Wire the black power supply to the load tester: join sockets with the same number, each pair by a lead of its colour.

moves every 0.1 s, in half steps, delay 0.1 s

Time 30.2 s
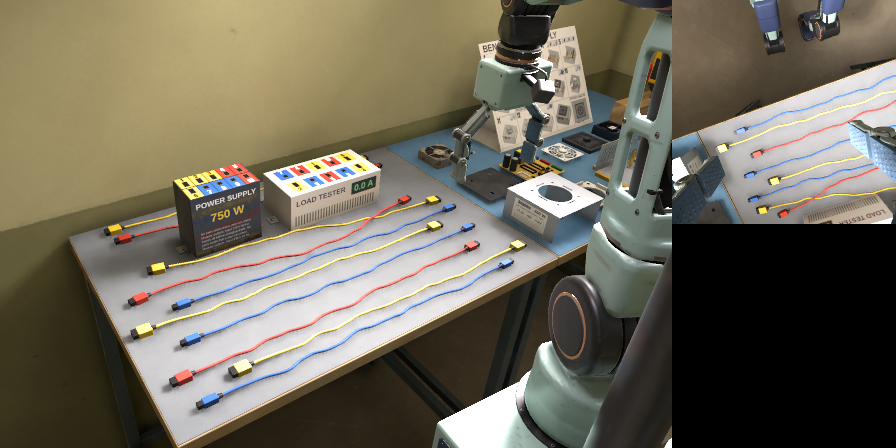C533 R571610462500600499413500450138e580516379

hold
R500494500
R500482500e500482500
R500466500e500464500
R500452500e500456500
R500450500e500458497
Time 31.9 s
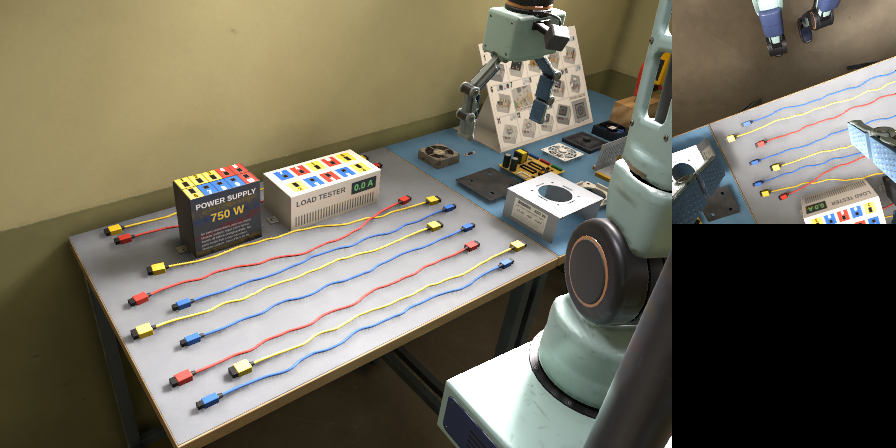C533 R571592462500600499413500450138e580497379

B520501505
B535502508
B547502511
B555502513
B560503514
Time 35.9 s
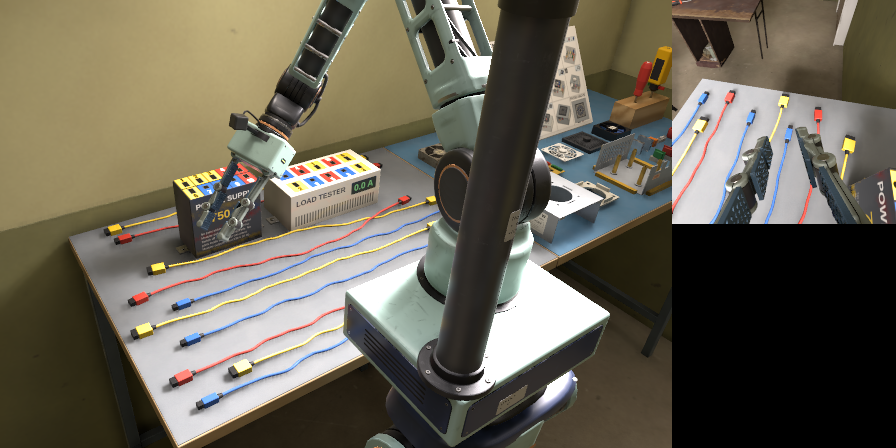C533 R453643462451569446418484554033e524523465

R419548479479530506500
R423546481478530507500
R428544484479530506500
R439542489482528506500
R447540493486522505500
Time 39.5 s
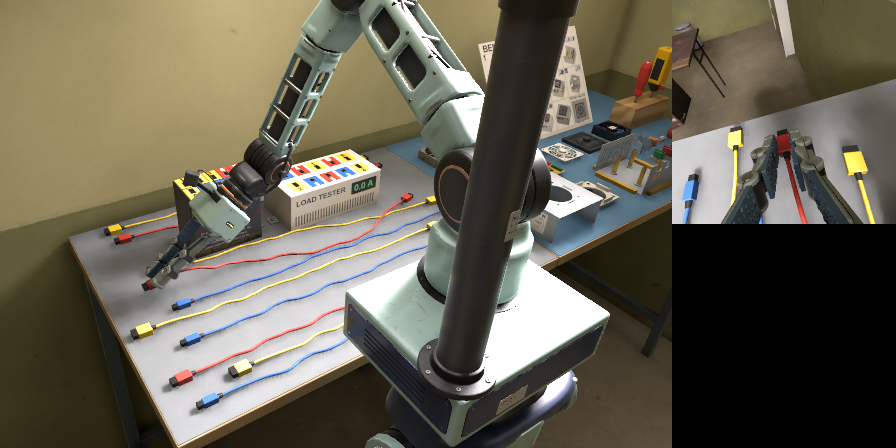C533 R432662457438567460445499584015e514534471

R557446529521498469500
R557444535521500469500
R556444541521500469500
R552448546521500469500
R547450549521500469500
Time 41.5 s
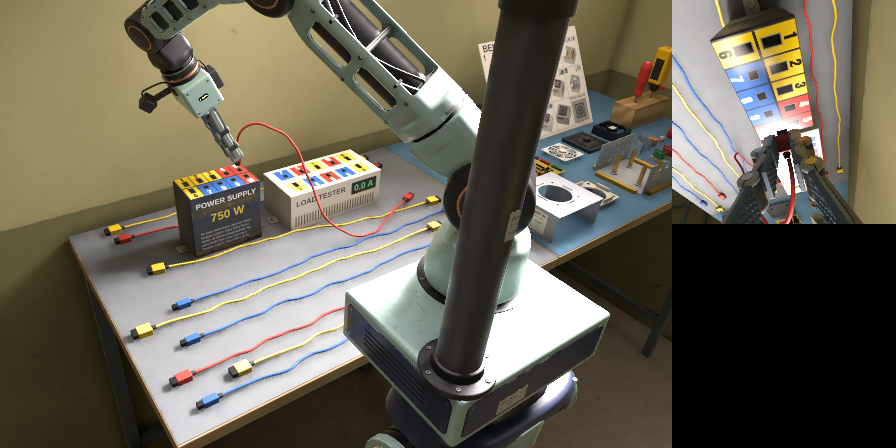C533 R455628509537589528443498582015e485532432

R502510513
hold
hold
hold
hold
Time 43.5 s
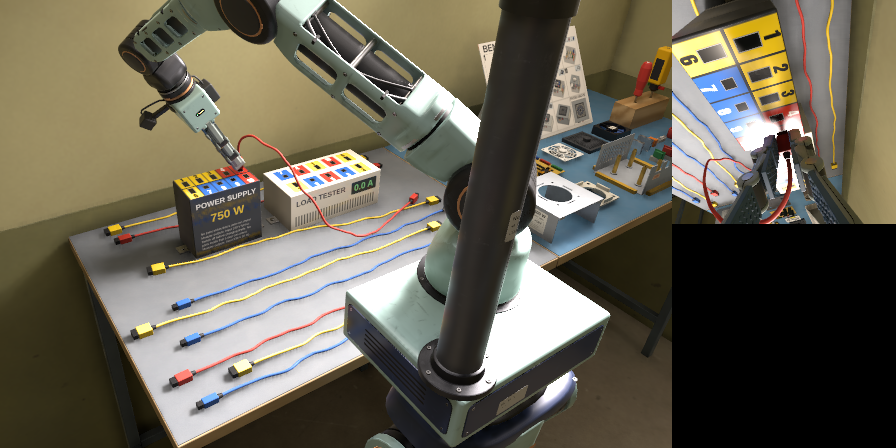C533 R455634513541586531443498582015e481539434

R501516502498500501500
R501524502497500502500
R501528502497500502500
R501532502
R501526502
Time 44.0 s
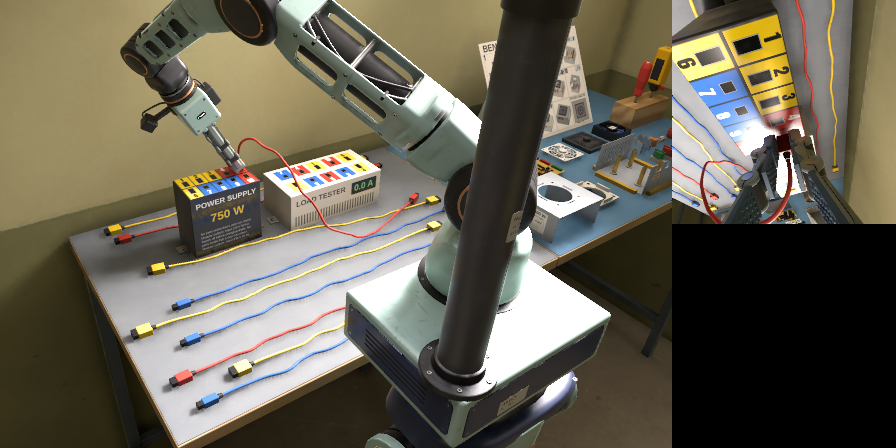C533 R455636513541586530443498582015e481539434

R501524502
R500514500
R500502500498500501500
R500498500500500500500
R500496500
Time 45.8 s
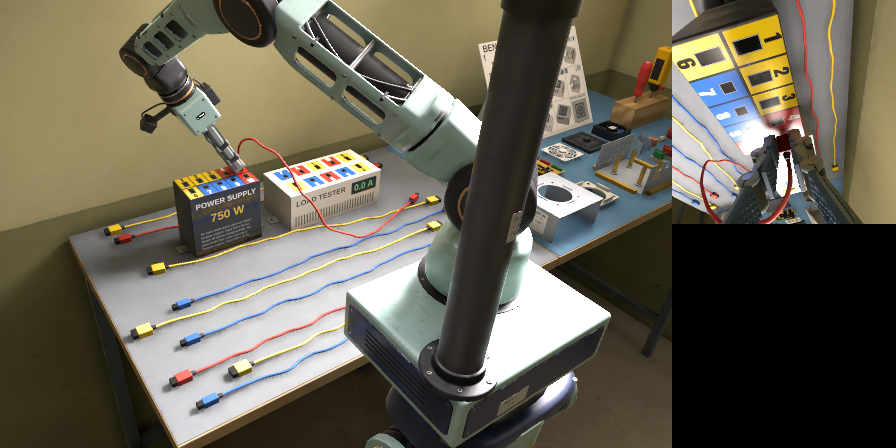C533 R455636513541586530443498582015e480540434

R500496500
hold
R500494500
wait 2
R500496500500500500510
R500498500500500500507
R496494495
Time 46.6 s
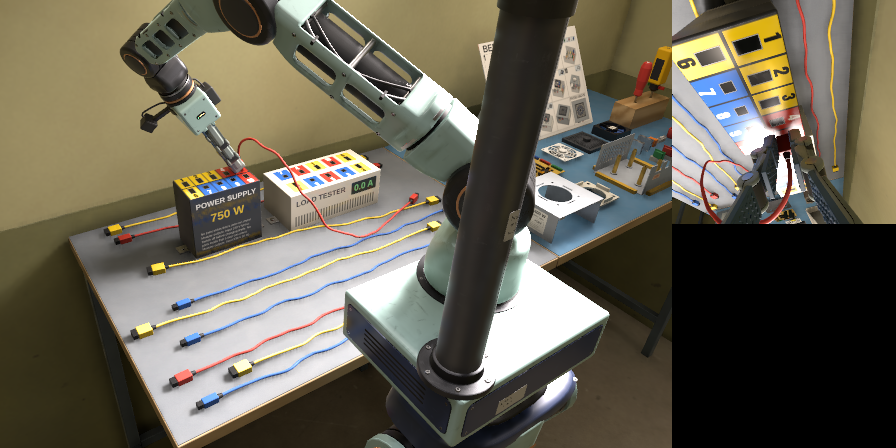C533 R455636513541586530443498582015e481539434

R490492490
R481482484
R474474479500500500507
R470470467493500508500
R467470457488500517500
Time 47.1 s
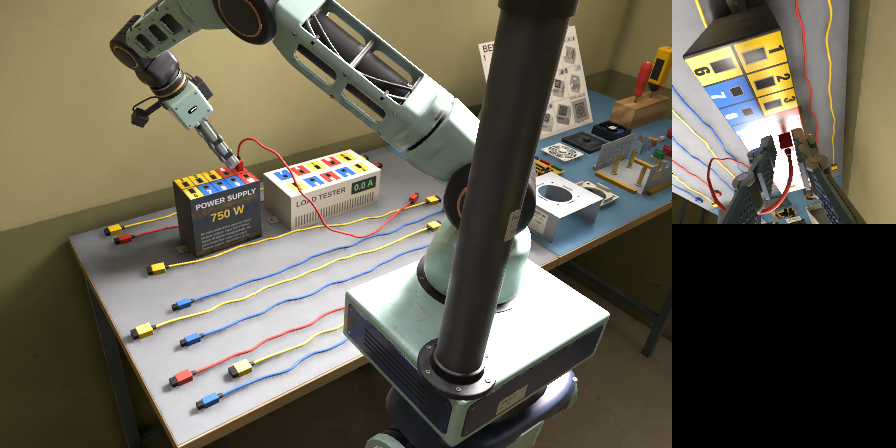C533 R451632510541586530443498582023e481538432

R475476454482500523500
R481486452479500528500
R485494451477500530500
R487498447477498530500
R489502443477498530500
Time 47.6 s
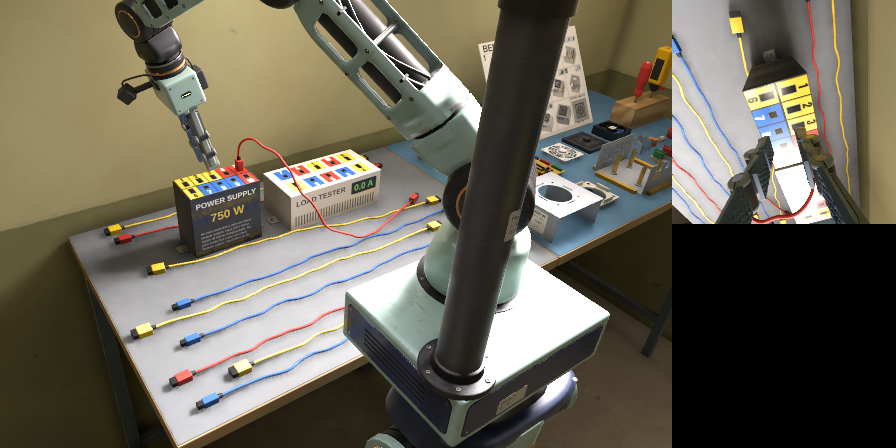C533 R444627496517597514443498582030e493524432

R491506442476500531500
R493508438476500531500
R495512436477500530500
R497516432477500530500
R498518431476498531500
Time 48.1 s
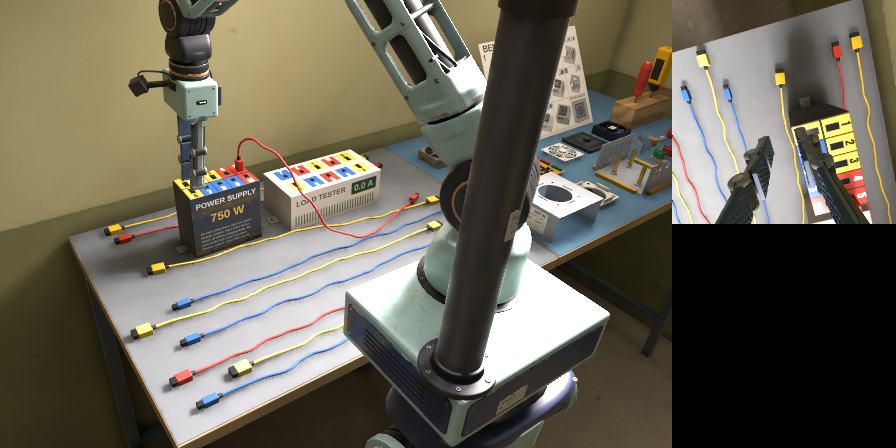C533 R442629481492600495443499582030e504515433

R501520429476498531500
R504524429477500530500
R504526429477500530500
R507528430476498531500
R508528431476498531500
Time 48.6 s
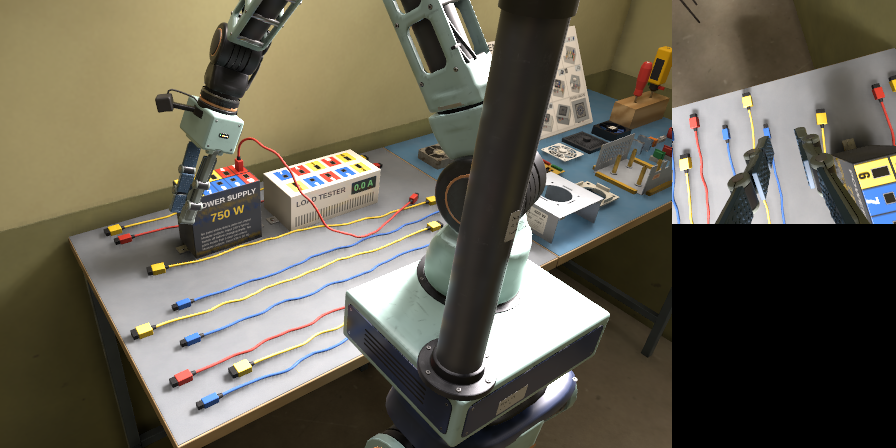C533 R442635462464590476443499582030e515511438

R511530432477498530500
R511532432477498530500
R512534433476498531500
R514536432476498531500
R516538428477498530500
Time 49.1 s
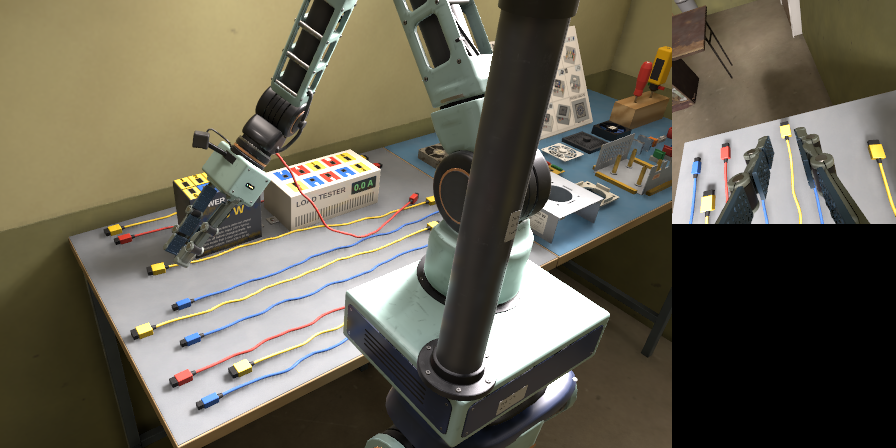C533 R445644441439567457442500581030e521519459

R518544421481500524500
R522548416488500517500
R525552414494498509500
R527552419e455564524
R525548436e454558512
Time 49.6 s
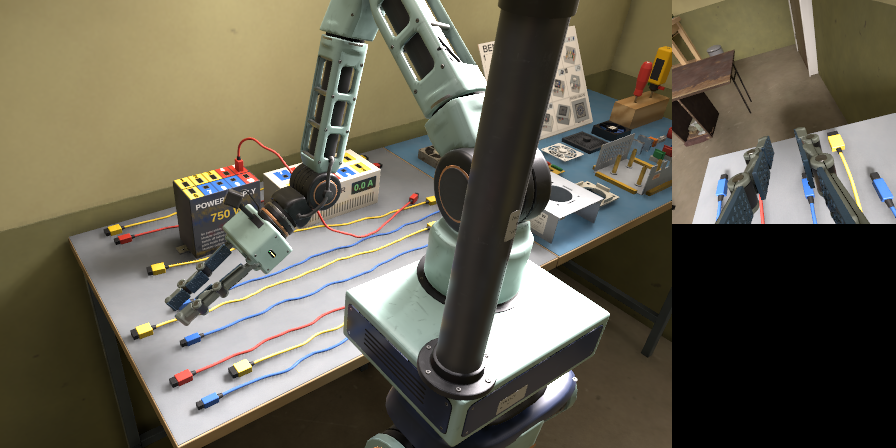C533 R450657419430550449441500581030e513539474

R522546453
R514538469
R508530484
R504518495
hold
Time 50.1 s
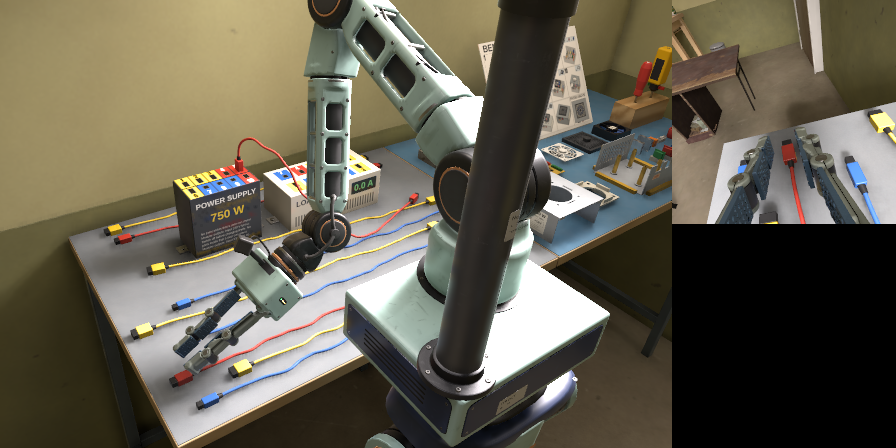C533 R454666410430550449441500581030e507550476

hold
hold
R497510500500498500496
R494520499
R494524499
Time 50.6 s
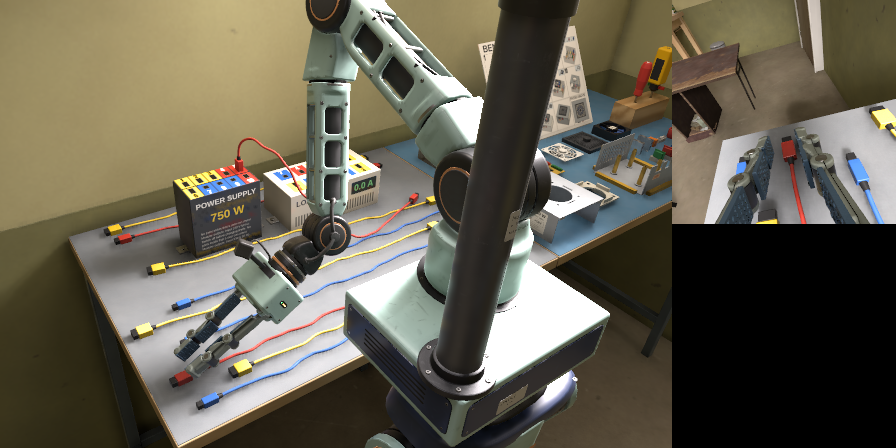C533 R454668410430550449441500581030e506551477

R499522498
R500518500
R500514500
R500508500
hold
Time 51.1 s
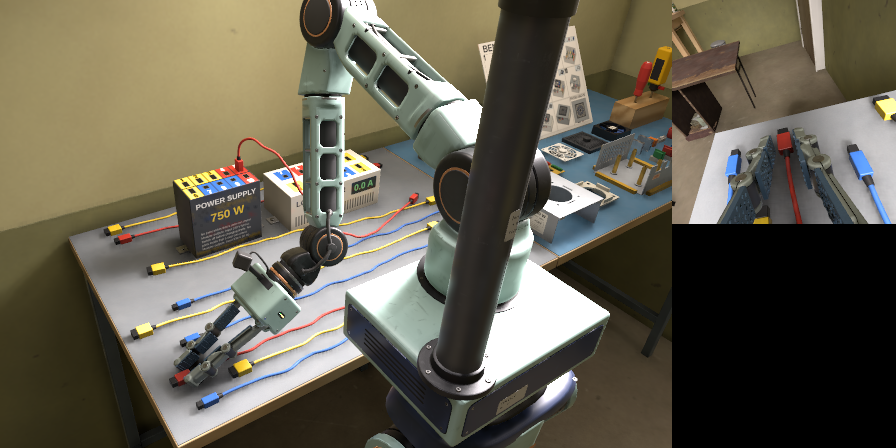C533 R453673409430550448440500580026e504557478

R501506502499500498474
hold
R500506500502500499500
hold
hold
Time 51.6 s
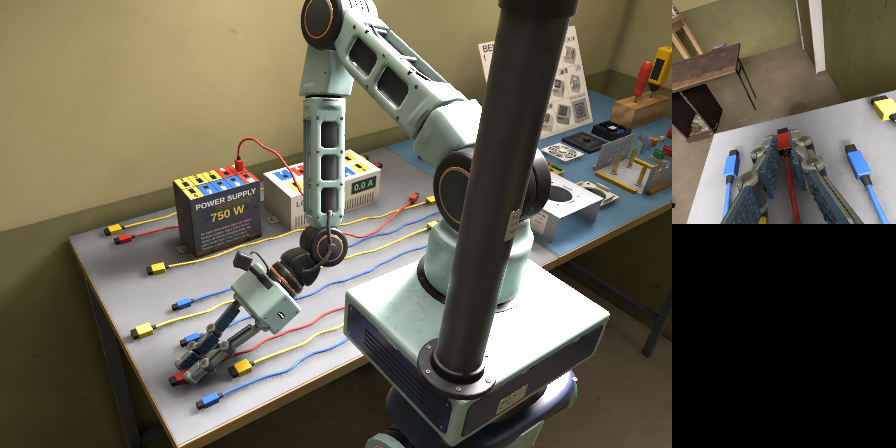C533 R453673410430549448440500580016e504557479

hold
hold
hold
R508488511
R515468526
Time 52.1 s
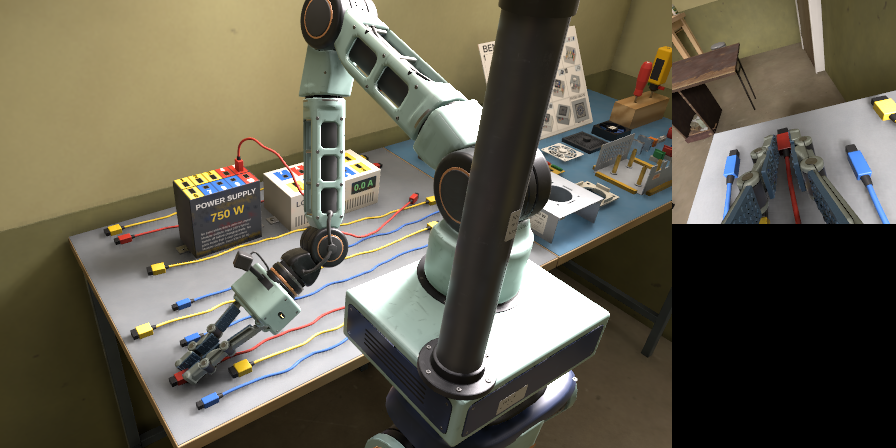C533 R453673410430549448440500580015e505556479

R519450548502500496500
R522444566505500494500
R524442578510500487500
R523444580516500478500
R520446580519500473500
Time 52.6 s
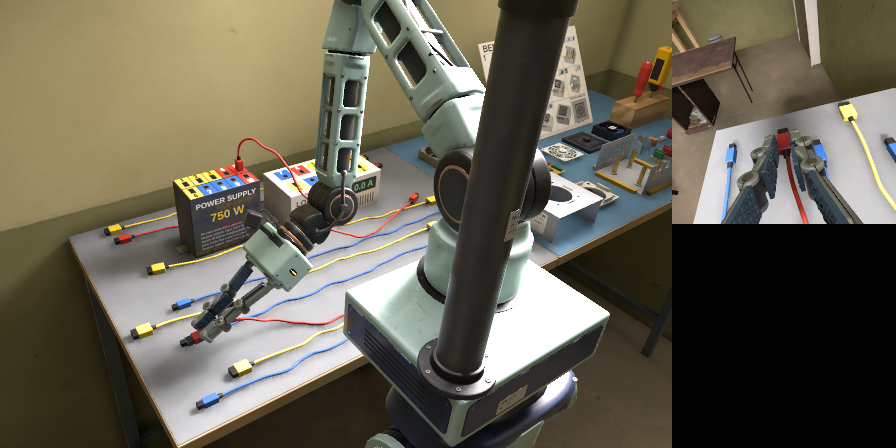C533 R459659426435558452441500580015e519529469

R517448582521500472500
R516450584521500472500
R512452586523500470500
R510454586521500469500
R506454588521502469500
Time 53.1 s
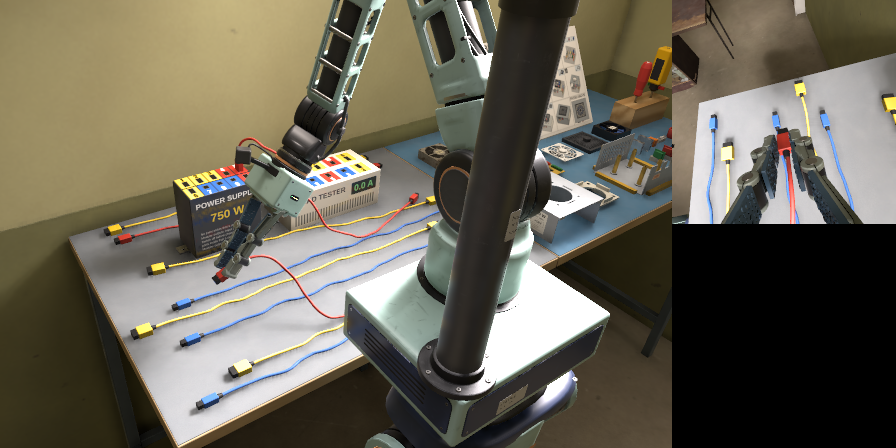C533 R464647446451579464441500580015e526511449

R504458588521500472500
R501460584521500472500
R499464581521500469500
R496468578523500470500
R492474576523500470500
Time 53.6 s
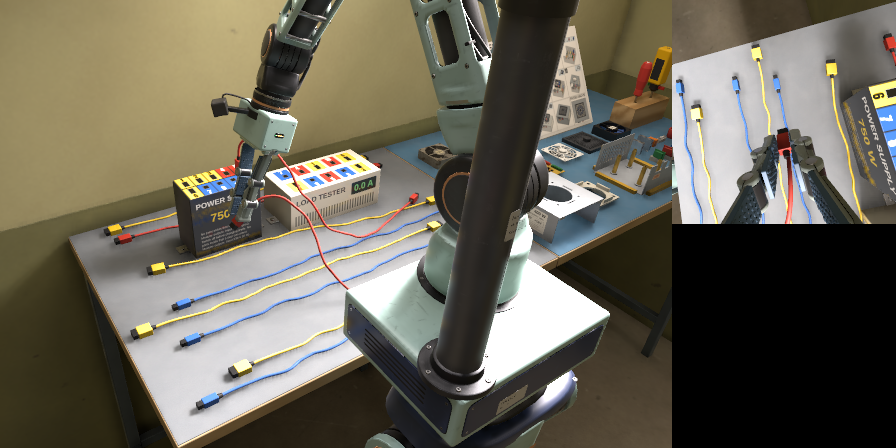C533 R465634472479596483441501581015e522507435

R491476574523502470500
R487480570521502469500
R485484564523500470500
R483488558523500470500
R484494552521500472500
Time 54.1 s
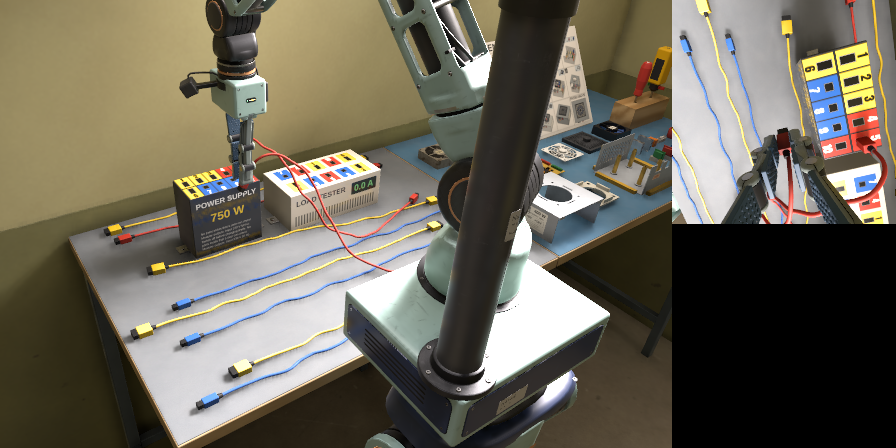C533 R463628491506600503442501582015e508513434

R485498546523500470500
R484502542523500470500
R485506536523500470500
R488510534521500472500
R495516529516500478500
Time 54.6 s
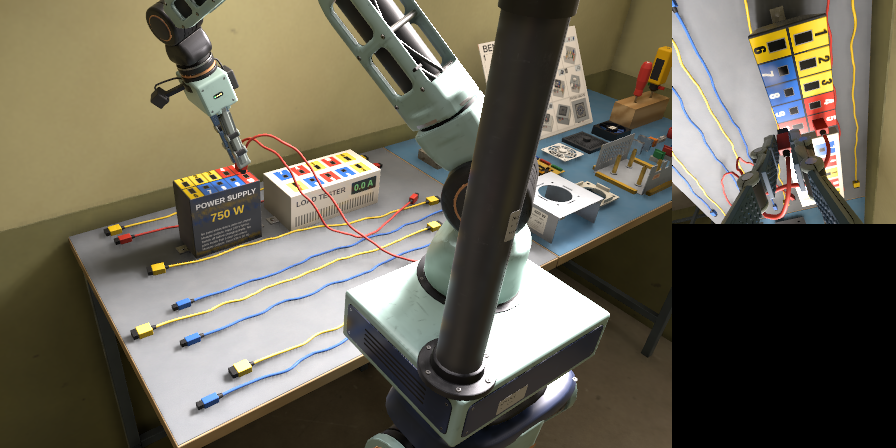C533 R459627502531593520443501582015e494523433

R501518522510500487500
R504512512
hold
hold
hold
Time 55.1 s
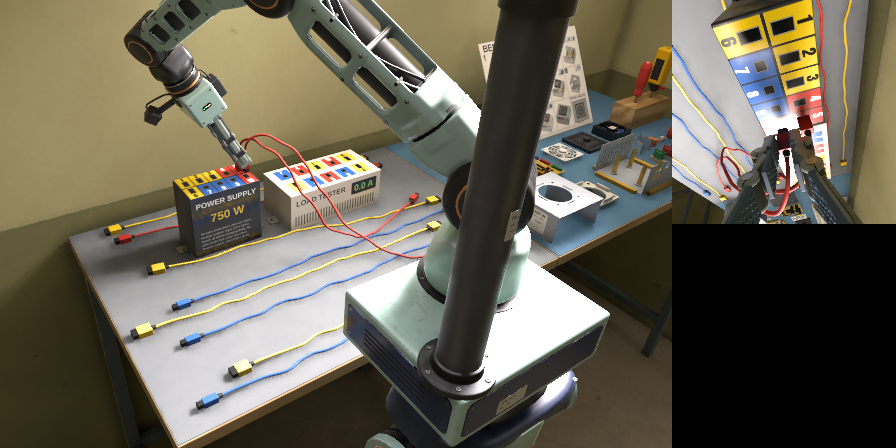C533 R459630507541587527443501582015e487530433

hold
hold
hold
hold
R500506500499498498500
R500512500
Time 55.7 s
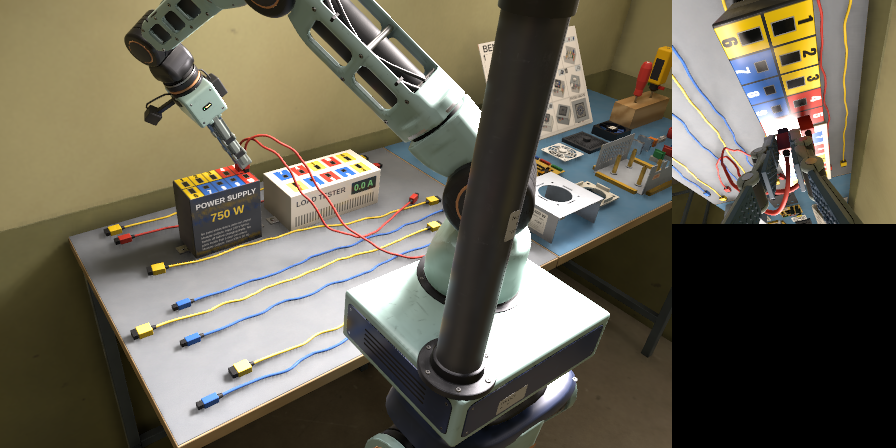C533 R459630507541587527443501582015e487530433

R500514500500500497500
R500512500
R500512500
R500514500
R500518500500500503500
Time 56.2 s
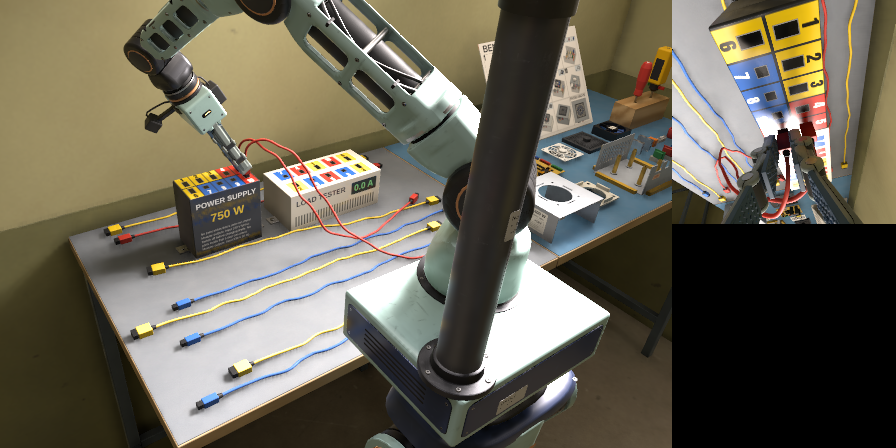C533 R459634507542586528443502582015e485533433

R500524500
R500528500497500502500
R500530500
R500526500
R500524500
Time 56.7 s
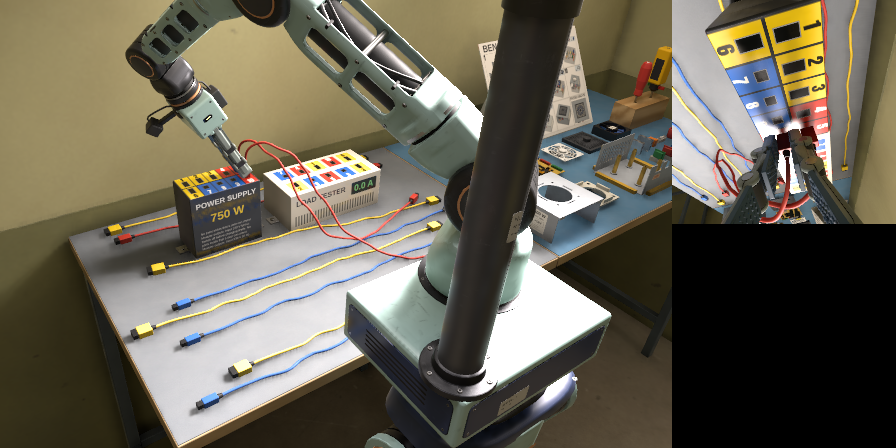C533 R459635507542587528443501582015e484534433

R500514500
R500504500497500500500
R500498500
R500496500
R500496500500500500500
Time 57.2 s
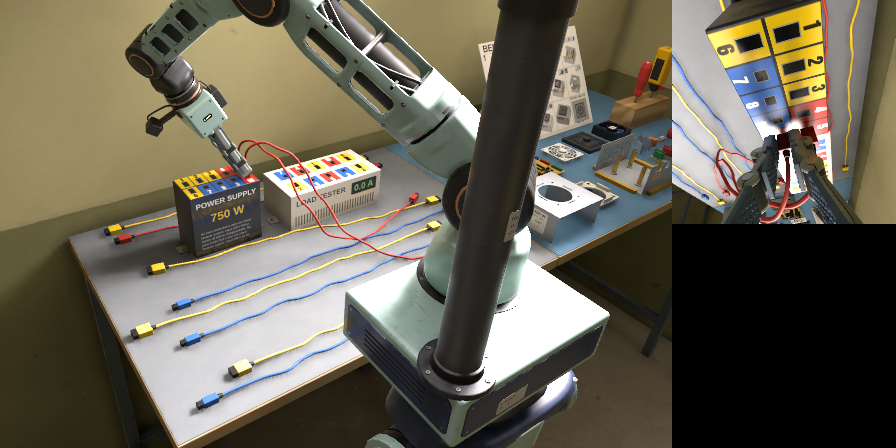C533 R459635507542587527443502582015e485533434

hold
hold
R500498497500500500510
R500500497500500500505
R497494492
R488490491
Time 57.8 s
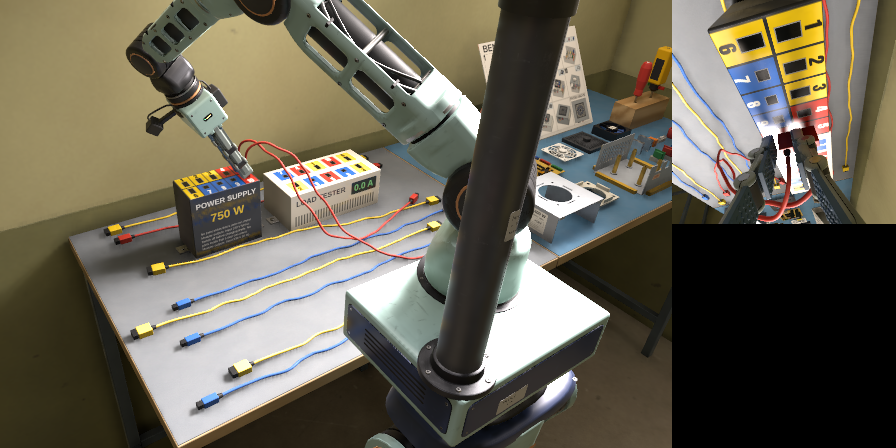C533 R459635506542587527443502582021e485533433

R480480487
R474476482498500501512
R459472479493500508500
R448474477486498518500
R439482479481498524500
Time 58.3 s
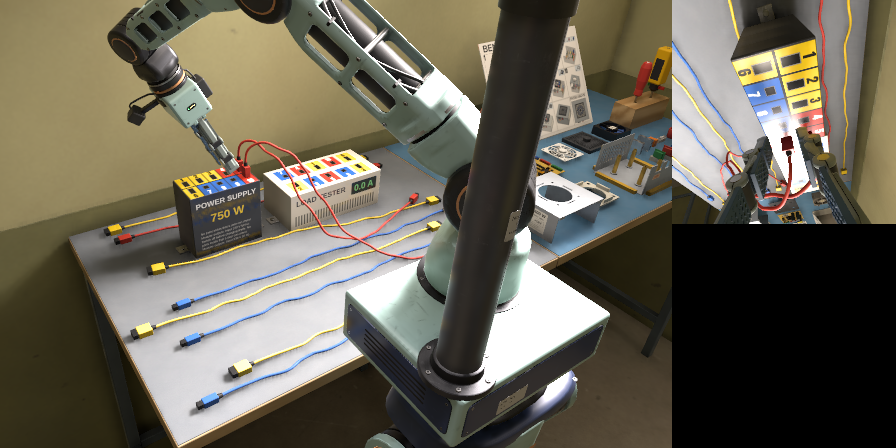C533 R449628501536591523442502582033e486531433

R436492481477498530500
R432504483476496531500
R429510486476496531500
R428518487476498531500
R426526488476498531500
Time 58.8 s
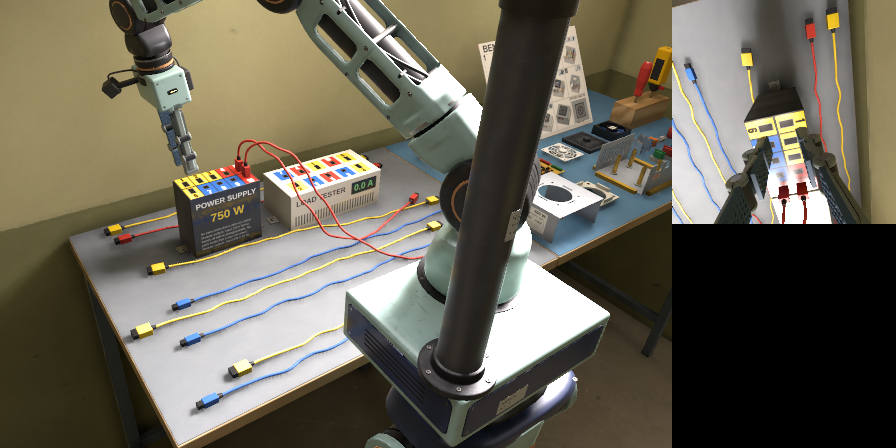C533 R431629497509600503439503580033e489533442

R430534493476496531500
R432540496476496531500
R437548500476498531500
R442554503477498532500
R449560506477498532500
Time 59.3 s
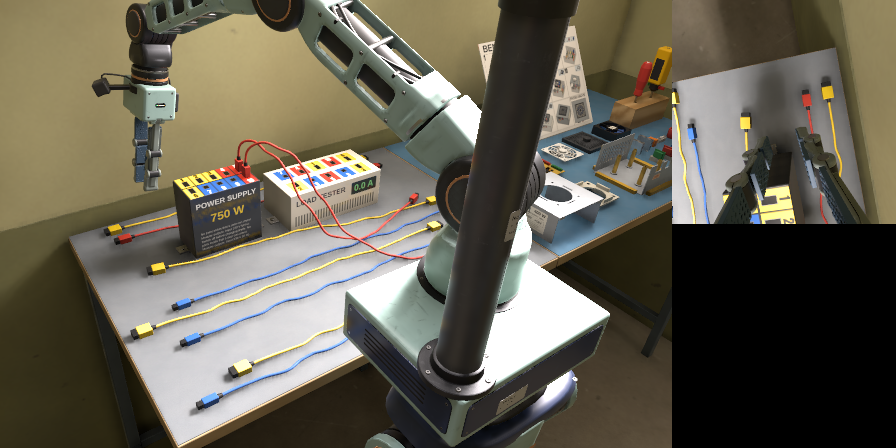C533 R414639496484597483437503577033e489541453

R456562511476498531500
R464566512476498531500
R472568513477498530500
R480568513479498528500
R485564514484498525500
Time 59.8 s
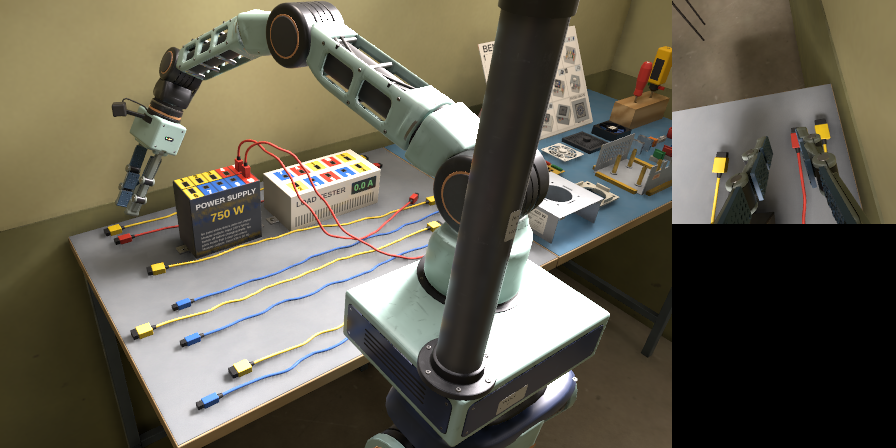C533 R404658499458582461434501575033e493565473

R492554509489500516500
R495538504495500506500
R497520500
R500508500
hold
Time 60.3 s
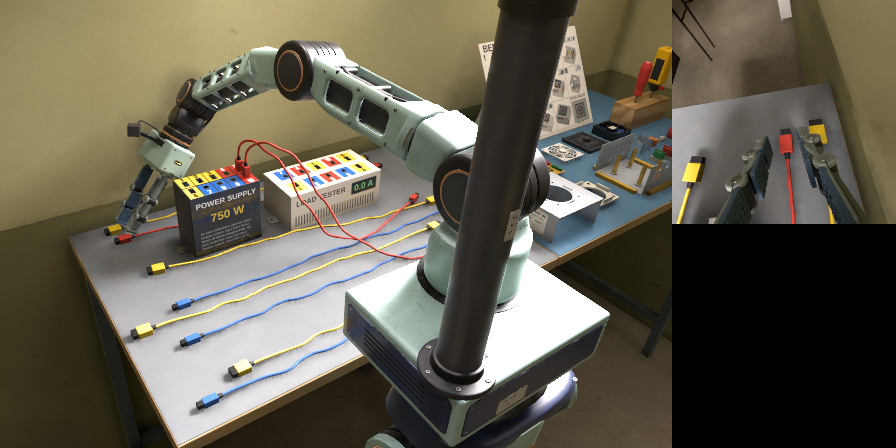C533 R402666500453577457433501574033e494576476

hold
R498512497500500500496
R495522494500498500500
R496526495
R499524498
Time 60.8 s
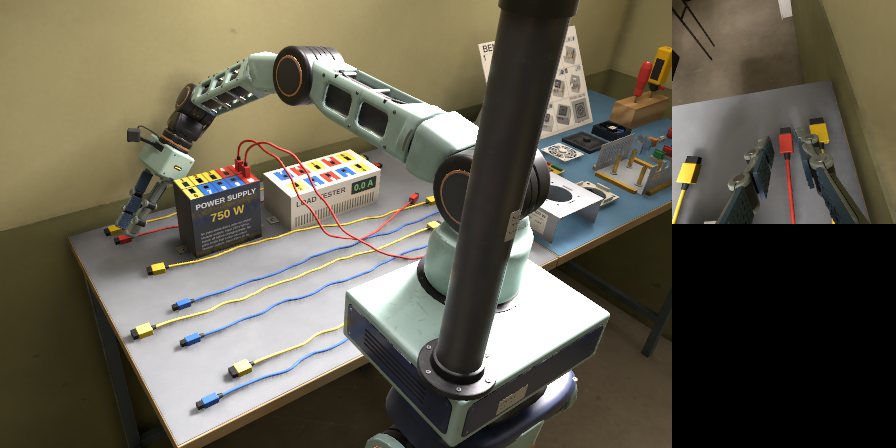C533 R402670500453577456432501574029e493580476

R501520502
R498514501
R498508501
hold
hold
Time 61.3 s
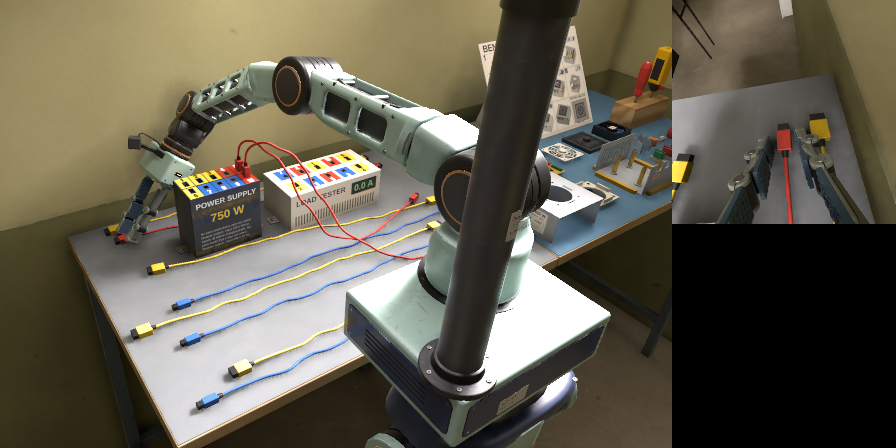C533 R402672500453577456432500574029e493582476

R500506500500500500490
R500506500500500500490
R500506500500500500490
R498506501500500500477
hold
hold
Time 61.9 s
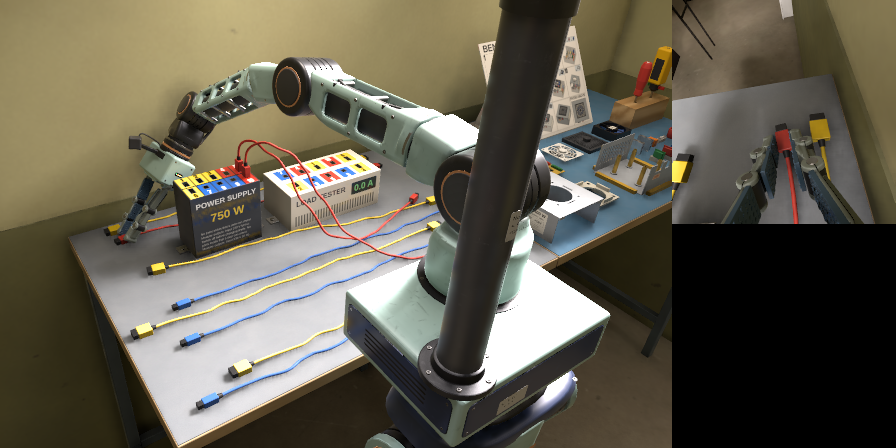C533 R402673500453576456432501574016e493583476

R500504500
hold
hold
hold
R507480502505502494500
R515454506509502488500
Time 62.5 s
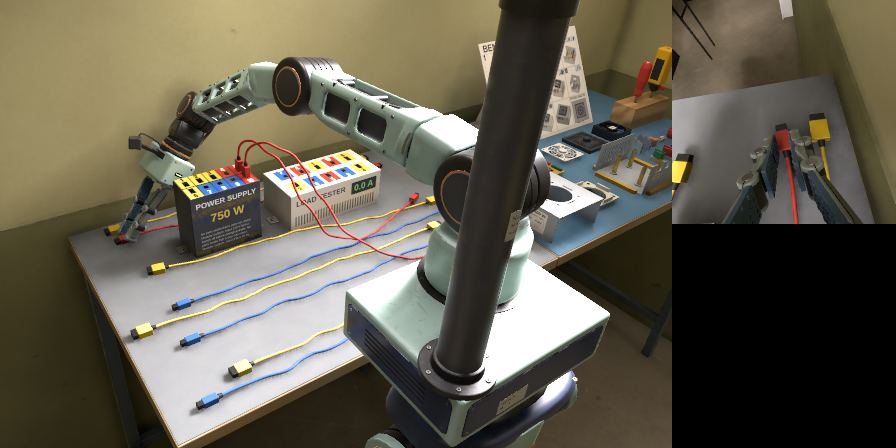C533 R402673500453577456433501574015e493580476

R524426509517500482500
R537416512521500474500
R541408514523502470500
R546406515523502468500
R549408515523502468500
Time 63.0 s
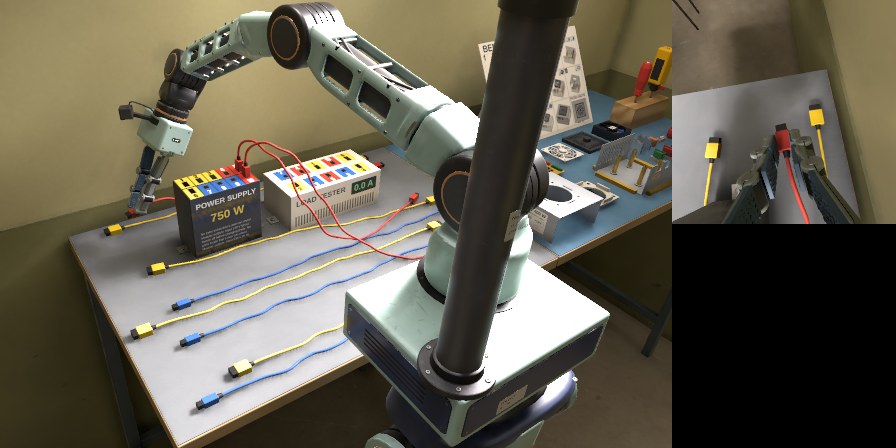C533 R410652503469591472434501575015e492554466

R552408516524502469500
R552412516524502469500
R552416513523502468500
R548426511523502468500
R547432509524502469500
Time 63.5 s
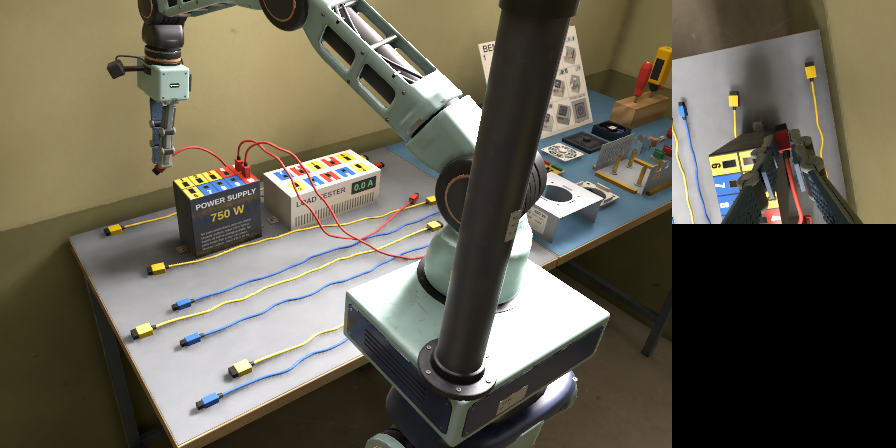C533 R423630507493599491436503577015e491541455

R546444508524502469500
R544454505523502468500
R538466504523502468500
R533478500524502469500
R530490497526502468500
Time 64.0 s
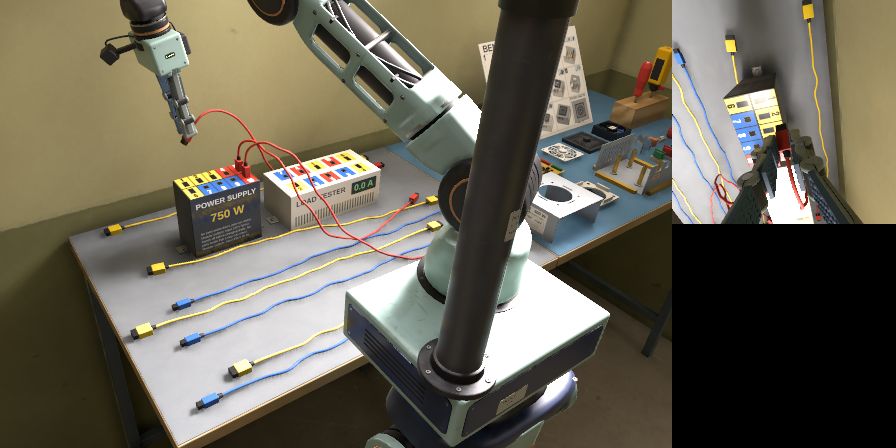C533 R435615508521597512439503579015e487536444

R526502495526502468500
R522514496524502469500
R519522496523504470500
R518534494523504470500
R516544495523502470500
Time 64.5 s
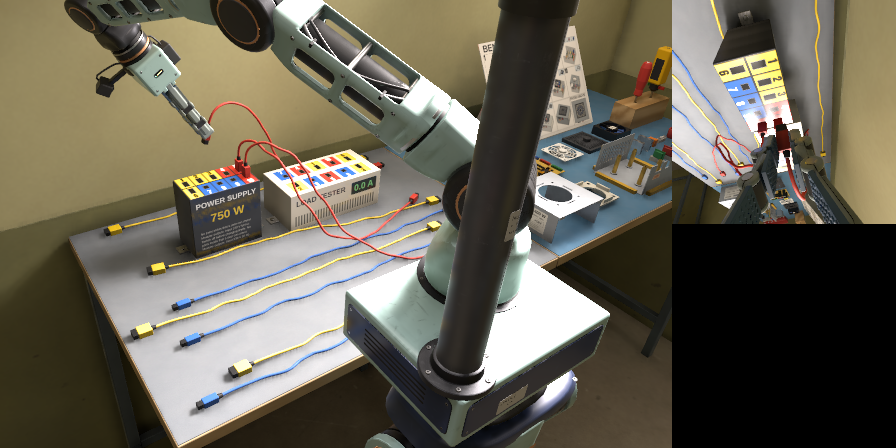C533 R442617507550580533442502582015e476546433

R520552500521502474500
R521556504516502481500
R520550507509500488500
R516534508
R509516506
